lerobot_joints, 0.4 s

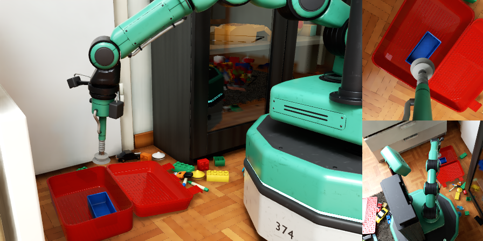R joints -62 58 8 56 -8 51 -148, 382 526 172, 12 6 -99, 56 -83 2, 40. Torso joints 33. Camera -382 798 548, 78 -53 -33, -56 -83 0
{"j1.pos": -61.9, "j2.pos": 57.8, "j3.pos": 8.1, "j4.pos": 56.4, "j5.pos": -8.3, "j6.pos": 50.6, "j7.pos": -147.5, "grip.pos": 100, "t1.pos": 33.5}

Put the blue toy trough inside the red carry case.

{"done": true}
